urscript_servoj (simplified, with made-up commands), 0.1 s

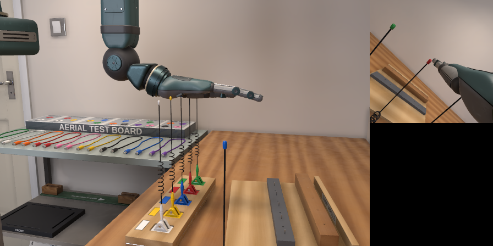R joints 80 57 124 -65 0, 170 -519 191, 8 -44 -89, 16 -88 45, 30, tips 55 104 75, 27 143 97, 4 153 102. Torso joints 865. Base. Camera -522 -756 342, 90 40 -19, 40 -92 -1
servoj([1.3907, 0.9952, 2.1676, -1.1364, 0.0003])
rq_move(176)
set_thumb([0.055, 0.104, 0.075])
set_index([0.027, 0.143, 0.097])
set_middle([0.004, 0.153, 0.102])
set_torso([0.865])
set_base([0.000, 0.000, 0.0000])

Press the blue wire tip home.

servoj([1.3910, 0.9469, 2.1987, -1.1436, 0.0016])
rq_move(175)
set_thumb([0.056, 0.104, 0.075])
set_base([0.000, 0.000, -0.0001])
